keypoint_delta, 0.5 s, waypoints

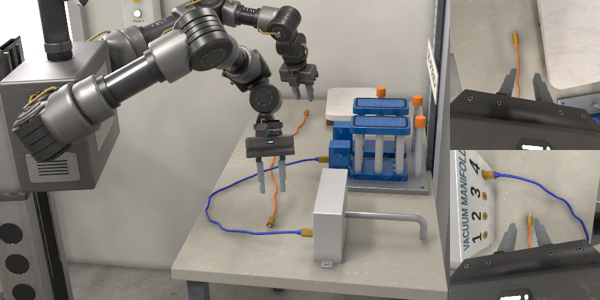R 70 677 1334, 2 91 -40, -100 1 -2, 36. L 215 668 1952, 22 91 34, 84 -1 -54, 36. Base. Camera 771, -2 40 92, 100 6 0

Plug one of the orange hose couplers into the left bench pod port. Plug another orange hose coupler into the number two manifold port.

R510543519472494476474493503 L526551569480494543465493509 B500500500
